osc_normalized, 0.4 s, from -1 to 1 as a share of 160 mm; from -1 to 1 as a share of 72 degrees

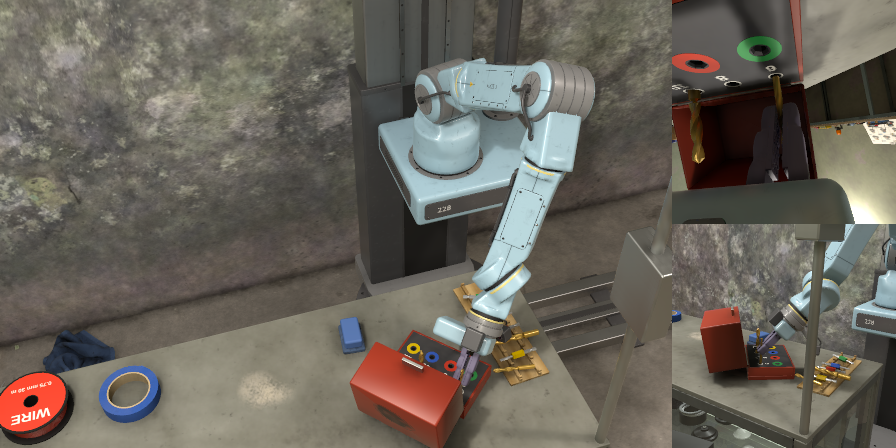R 602 -167 74, 44 -50 -74, 74 67 -1, 4. Camera 1367 -521 1250, -71 14 -69, 25 96 -7

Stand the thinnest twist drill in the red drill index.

[0.002, -0.002, -0.062, 0.000, 0.000, 0.000, 0.99]
